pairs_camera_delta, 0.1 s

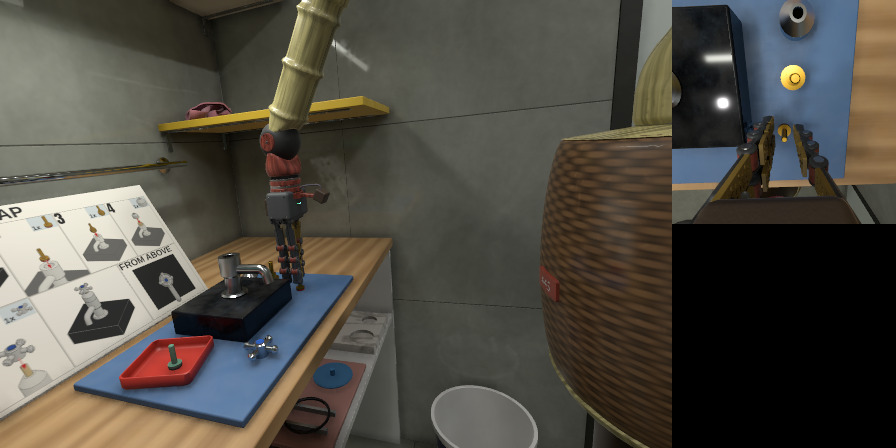R -88 103 756, 9 97 21, 32 -23 92, 25. Base. Camera 1131, -9 -97 -21

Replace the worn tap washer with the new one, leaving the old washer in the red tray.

position x=+0 y=+2 z=+1 rotation rx=+0.2 ry=-0.1 rz=+0.2 grip=-18 | base forward=+0 left=+0 turn_left=+0.0
